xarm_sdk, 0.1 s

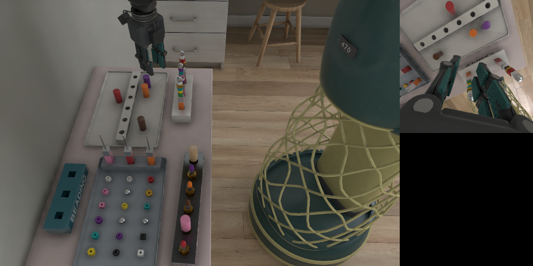R 602 -280 193, -1 0 -100, -91 -41 1, 33. Camera 716 446 796, -20 -57 -79, -94 34 0
arm.set_servo_cartesian([601.7, -279.9, 193.2, 179.5, 0.4, -66.1])
arm.set_gripper_position(253)

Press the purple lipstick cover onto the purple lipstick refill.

arm.set_servo_cartesian([607.9, -328.8, 178.6, 179.4, -0.1, -73.1])
